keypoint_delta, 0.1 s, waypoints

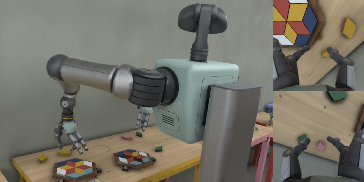R 102 537 1559, 0 100 0, -31 0 -95, 46, tips 0 -33 145, 23 100 131, 0 31 147, -23 101 131. L -296 574 1226, 1 100 -1, -92 1 39, 47, tips 0 33 145, 23 -102 129, 0 -31 146, -23 -102 129. Base. Camera 646, 2 20 98, 100 -10 0

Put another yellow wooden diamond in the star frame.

R501500500500500505498501496i500503497m500499500r500502498 L448501497501501500501500501t500500499i500500500m500500500r500500500 B500501500
